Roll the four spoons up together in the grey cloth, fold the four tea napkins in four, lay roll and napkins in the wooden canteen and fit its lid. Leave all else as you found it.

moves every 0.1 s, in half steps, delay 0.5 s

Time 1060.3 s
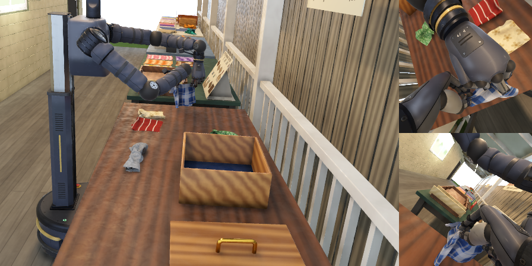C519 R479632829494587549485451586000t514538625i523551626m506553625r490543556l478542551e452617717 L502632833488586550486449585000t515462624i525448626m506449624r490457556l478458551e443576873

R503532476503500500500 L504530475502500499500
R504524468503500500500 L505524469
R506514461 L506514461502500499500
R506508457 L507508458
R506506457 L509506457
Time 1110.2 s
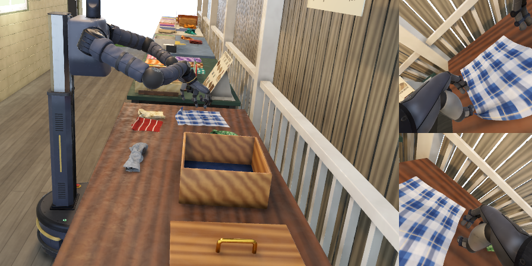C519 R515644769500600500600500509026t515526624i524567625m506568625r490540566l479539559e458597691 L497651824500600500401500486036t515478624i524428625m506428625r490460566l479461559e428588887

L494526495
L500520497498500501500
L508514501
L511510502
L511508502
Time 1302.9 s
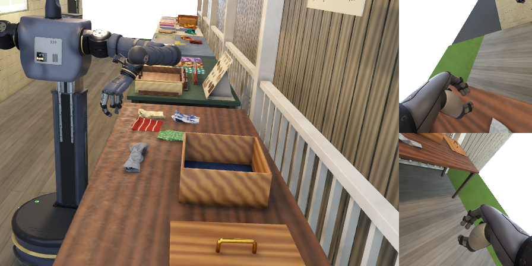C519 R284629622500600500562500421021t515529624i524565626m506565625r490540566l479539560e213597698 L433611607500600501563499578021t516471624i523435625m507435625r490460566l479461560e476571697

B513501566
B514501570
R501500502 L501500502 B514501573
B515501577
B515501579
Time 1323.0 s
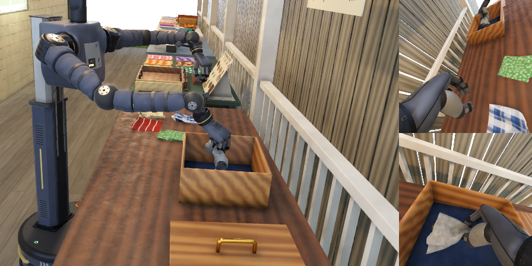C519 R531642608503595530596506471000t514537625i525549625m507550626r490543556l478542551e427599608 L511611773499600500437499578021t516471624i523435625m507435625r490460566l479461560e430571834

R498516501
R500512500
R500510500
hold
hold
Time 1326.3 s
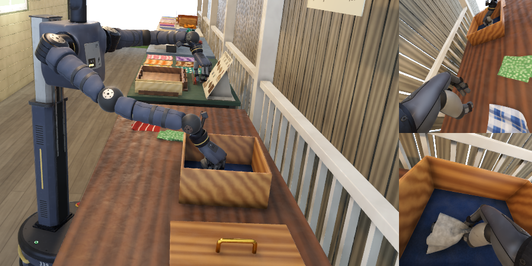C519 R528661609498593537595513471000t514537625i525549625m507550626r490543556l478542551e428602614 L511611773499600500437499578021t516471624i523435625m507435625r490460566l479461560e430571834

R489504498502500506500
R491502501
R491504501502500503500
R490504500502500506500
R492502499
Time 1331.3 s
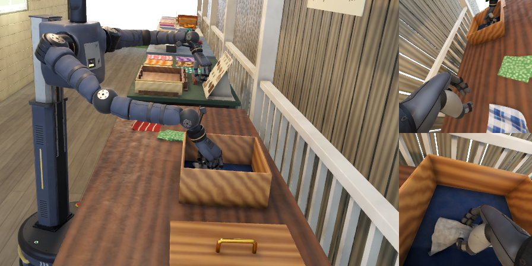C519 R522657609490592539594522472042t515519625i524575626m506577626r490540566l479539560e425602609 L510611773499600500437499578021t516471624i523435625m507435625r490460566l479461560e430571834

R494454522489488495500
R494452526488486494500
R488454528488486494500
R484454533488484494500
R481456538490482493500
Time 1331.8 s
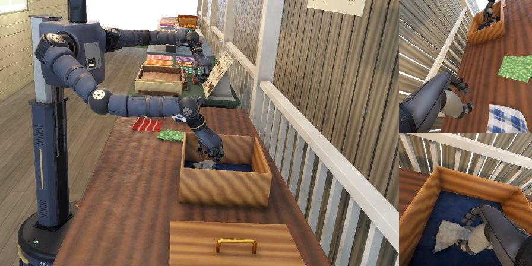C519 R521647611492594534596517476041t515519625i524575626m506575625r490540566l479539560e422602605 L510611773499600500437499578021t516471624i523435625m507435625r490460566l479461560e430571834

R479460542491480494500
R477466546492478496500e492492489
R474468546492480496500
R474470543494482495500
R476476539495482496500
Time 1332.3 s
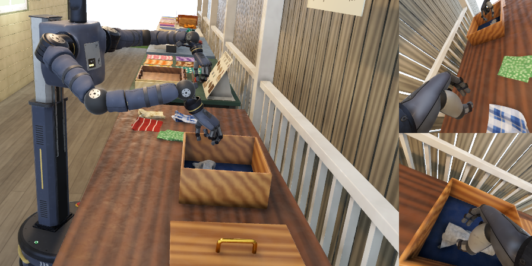C519 R518634619494597522599509488041t515519625i524575626m506575625r490540566l479539560e420601601 L510611773499600500437499578021t516471624i523435625m507435625r490460566l479461560e430571834

R480478534495484496500
R483478532495486496500
R484482526496488498500
R486484522496488498500
R488486518498490497500
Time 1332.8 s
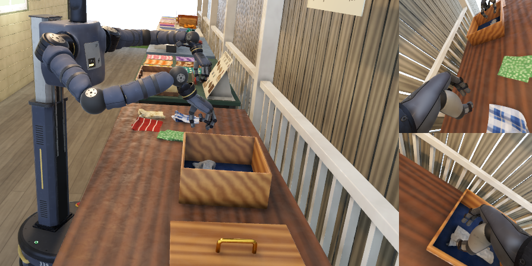C519 R512625631496599513600503507041t515519625i524575626m506575625r490540566l479539560e417600598 L510611773499600500437499578021t516471624i523435625m507435625r490460566l479461560e430571834

R493490515499494498500
R496496508
hold
hold
hold
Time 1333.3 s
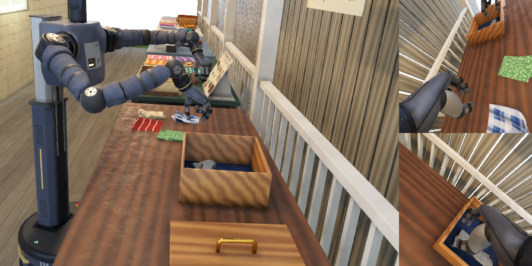C519 R507620638498600508598501519041t515519625i524575626m506575625r490540566l479539560e417599597 L510611773499600500437499578021t516471624i523435625m507435625r490460566l479461560e430571834

B500500504
B500500514
B500500530
R501498504 L498500504 B500500545
B500500556
R501498504 L499500506 B500500563
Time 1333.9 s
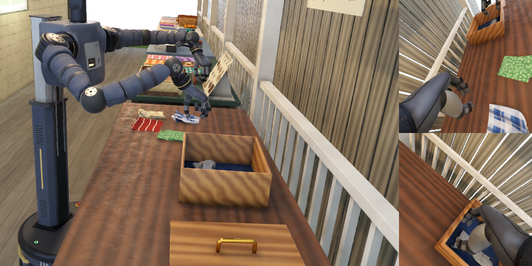C519 R507619640498600507598500521041t515519625i524575626m506575625r490540566l479539560e417599597 L510611773499600500437499578021t516471624i523435625m507435625r490460566l479461560e430571834

R500500503500498500500 B500500568
B500500569
B500500567
B500500561
L499500498 B500500551
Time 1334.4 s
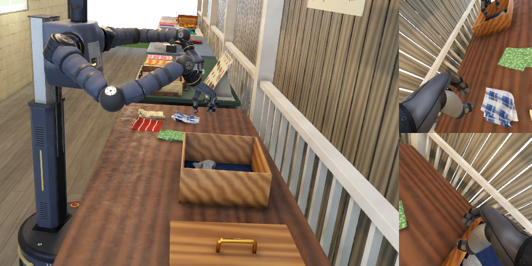C519 R516619663497600507593500536041t515519625i524575626m506575625r490540566l479539560e431599606 L499611795499600500426499567021t516471624i523435625m507435625r490460566l479461560e414571842

R500500497 B500500538
R501500494 B500500524
L502498496 B500500510
R501500494500502500500 L504498495
hold
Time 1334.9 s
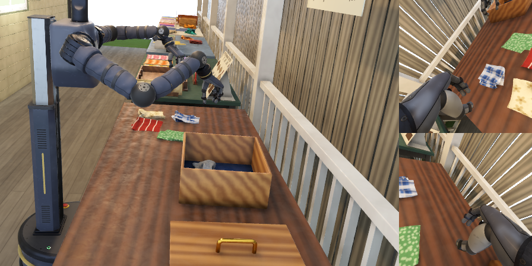C519 R523619704495600506581501559041t515519625i524575626m506575625r490540566l479539560e456599627 L473611828499600500411500546021t516471624i523435625m507435625r490460566l479461560e378571851

hold
hold
hold
R493504497500496500500t500502500i500498500m500499500
R485510493500494500500t500507499i500496499m500497499r500500499l500500499
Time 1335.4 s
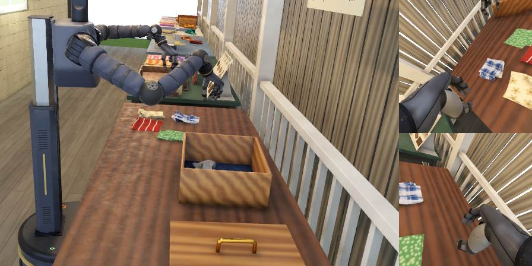C519 R523619713495600506578501563041t515519625i524575626m506575625r490540566l479539560e463599635 L466611833499600500409500541021t516471624i523435625m507435625r490460566l479461560e367571852

R477514492500490497500t500503500i500496500m500497500r500500501l500500499
R473516493500488497500t500505499r501500500
R467520489499486498500t501510498i499495499m500495499r500500498l500501498
R462526488499482498500t500502500i500499500m500499500r500499500l500500501
R456530487500478497500t500498501m500499500r500500501
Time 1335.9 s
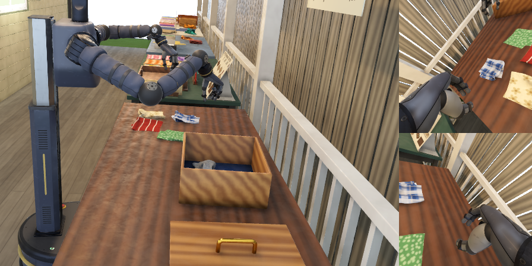C519 R522619712495600505577501564040t515519625i524574626m506575625r490540566l479539560e462599634 L466611833499600500409499541021t516471624i523435625m507435625r490460566l479461560e367571852

R452532485500478497500l500500501
R451532483499478496500
R450532484499476496500
R450532484500476497500
R451534483500478497500
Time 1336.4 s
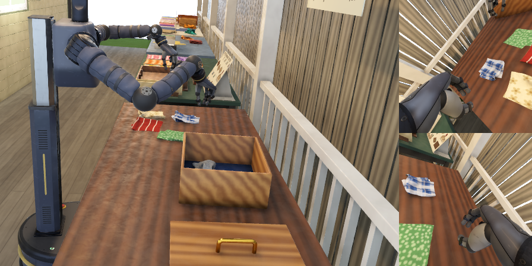C519 R515625710496600504568499573025t516529623i523568625m506570625r490540565l478539558e458603628 L466611833499600500409499541021t516471624i523435625m507435625r490460566l479461560e367571852

R452536485499478498500
R452536485499478498500
R456538487500478497500
R460540489499478498500
R466538490500480500500
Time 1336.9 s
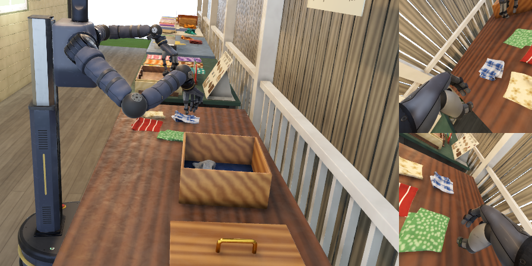C519 R500634705500600504549497587031t515524625i524570625m506571625r490540566l478539559e449607618 L466611833499600500409499541021t516471624i523435625m507435625r490460566l479461560e367571852

R473536493500482500500
R478532494500486500500
R482526496500490500500
R486520498500492500500
R490514497500494500500
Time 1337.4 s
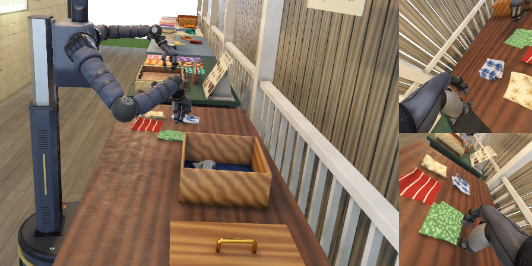C519 R487645702501600503529497596031t515524625i524570625m506571625r490540566l478539559e442610610 L466611833499600500409499541021t516471624i523435625m507435625r490460566l479461560e367571852

R496506498
hold
hold
R500510503
R498522504
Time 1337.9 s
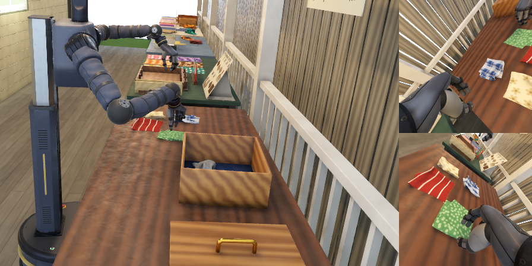C519 R482652700501600503518497598031t515524625i524570625m506571625r490540566l478539559e438611608 L466611833499600500409499541021t516471624i523435625m507435625r490460566l479461560e367571852

R498534504501498502500
R499540506
R499540506
R497536507
R498526504
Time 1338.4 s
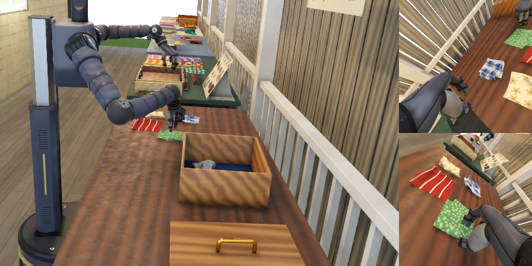C519 R482655700501600503517497598031t515524625i524570625m506571625r490540566l478539559e438612608 L466611833499600500409499541021t516471624i523435625m507435625r490460566l479461560e367571852

R500516503
R500510500
R500504500498500501500
hold
hold
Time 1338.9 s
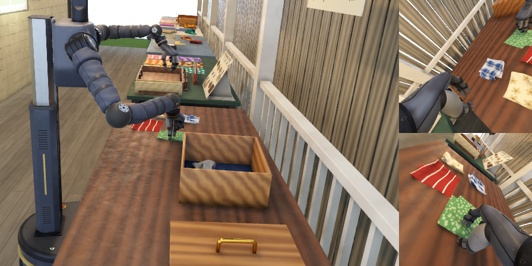C519 R481665702500600504517496599031t515524625i524570625m506571625r490540566l478539559e436616610 L466611833499600500409499541021t516471624i523435625m507435625r490460566l479461560e367571852

hold
R500502500
hold
R498504501
hold
R500502500
R500502500
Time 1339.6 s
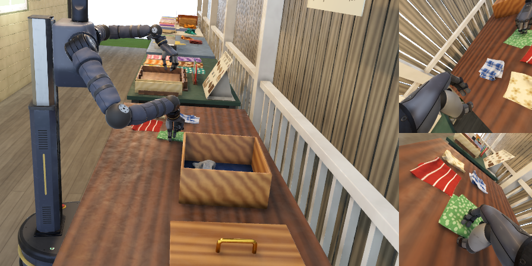C519 R481666702500600503517497599031t515524625i524570625m506571625r490540566l478539559e436617611 L466611833499600500409499541021t516471624i523435625m507435625r490460566l479461560e367571852

R500504500t500499500
hold
hold
R499506498i500501500
hold
Rt499499499
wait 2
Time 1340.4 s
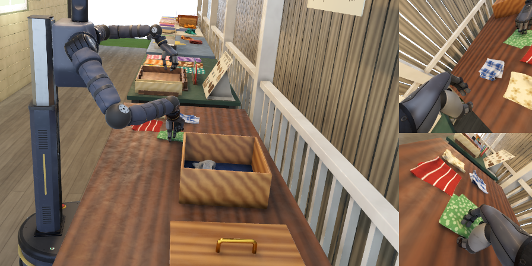C519 R481667702500600503517497599032t515524624i524570625m506570625r490540566l478539559e436617611 L466611833499600500409500541021t516471624i523435625m507435625r490460566l479461560e367571852

Rt499499500
hold
Rt500502501i500497500m500497501
Rt500503501i500496500m500496500
Ri500496500m500495500
Rt500505500i500495500m500495500
Rt500506500i500495500m500495500
Rt500506500i500495500m500495500
R500506500t500507500i500495500m500495500
Rt500507499i500495500m500495500
Rt500508499i500495500m500495500
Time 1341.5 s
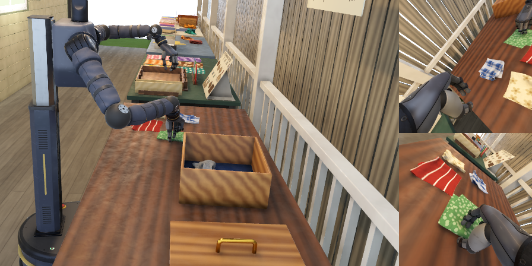C519 R481667702500600503517497599028t515524625i524567625m506567625r490540566l478539559e436617611 L466611833499600500409500541021t516471624i523435625m507435625r490460566l479461560e367571852

Rt500508499i500495500m500495500
Ri500494500m500495500
Rt501506500i500494500m500495500
Rt501506500i500493500m500494500
R499508498t501506500i500493499m500494500
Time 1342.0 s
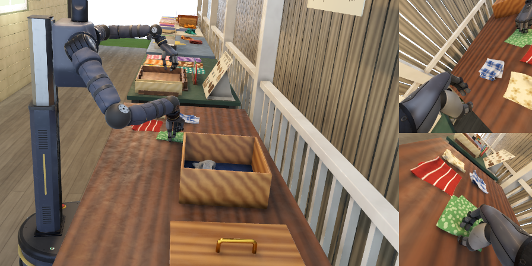C519 R481667702500600503517497599016t515528625i524560625m506560625r490540566l478539559e436617611 L466611833499600500409500541021t516471624i523435625m507435625r490460566l479461560e367571852

Rt501507499i500494498m500498499
Rt501508498i499496498m499496498
Rt502515495i498493497m499493496r500500498l501500499
Rt503521492i496491496m499489495r500500497l501500497
Rt503522492i496490496
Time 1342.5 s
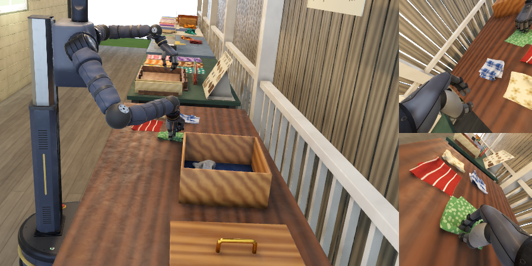C519 R482667703500600504517496599003t514535625i524553626m507554626r490540566l478539559e436617611 L466611833499600500409500541021t516471624i523435625m507435625r490460566l479461560e367571852

Rr500500497
R498508497m498489495r500500497l500500498
Rl501500498
Rr500500497l501501498
Rr500500497l500501498
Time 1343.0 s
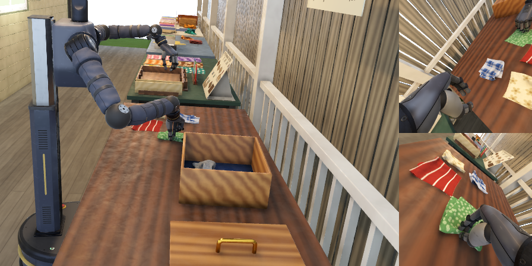C519 R482667703501600504517496599000t514536625i525549625m507553626r490540565l479539558e436617611 L466611833499600500409500541021t516471624i523435625m507435625r490460566l479461560e367571852

Rl500500498
Rr499501497l500500498
Rl500501498
hold
Rr500501499
Rl500501499
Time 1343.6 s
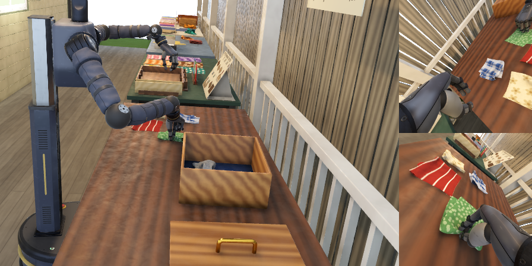C519 R482667703501600504517496599000t514536625i523549625m507553626r491540560l479540554e436617611 L466611833499600500409500541021t516471624i523435625m507435625r490460566l479461560e367571852

Rr500502499
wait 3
R499500498
R498492501
R500480503
R502468506
R503460510
R502454513
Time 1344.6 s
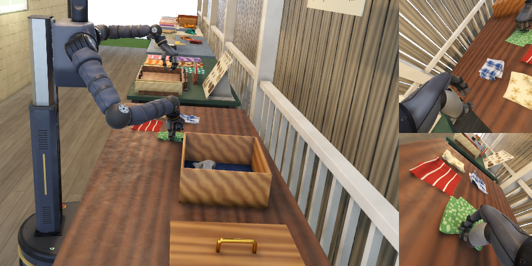C519 R482667703500600504517496599000t514536625i523549625m507553626r490543556l478542551e436617611 L466611833499600500409500541021t516471624i523435625m507435625r490460566l479461560e367571852

R504448517
R504444519
R504442519500502500500
R505442514
R506442508503504500500
